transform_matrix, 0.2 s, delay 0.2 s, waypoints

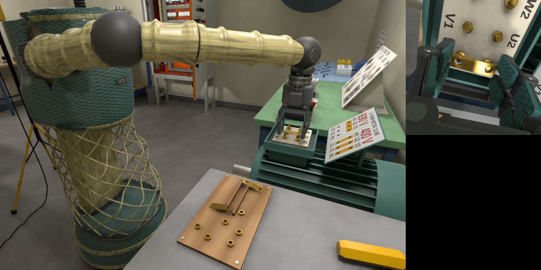R 922 -10 99, 0 0 -100, 100 -3 0, 57. Base. Camera 978 -737 420, -42 79 -44, 89 45 -3
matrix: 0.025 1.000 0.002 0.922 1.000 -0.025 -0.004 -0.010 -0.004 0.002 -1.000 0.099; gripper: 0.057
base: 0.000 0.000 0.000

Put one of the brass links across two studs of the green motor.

matrix: 0.022 1.000 0.000 0.922 1.000 -0.022 -0.008 -0.010 -0.008 0.000 -1.000 0.092; gripper: 0.050
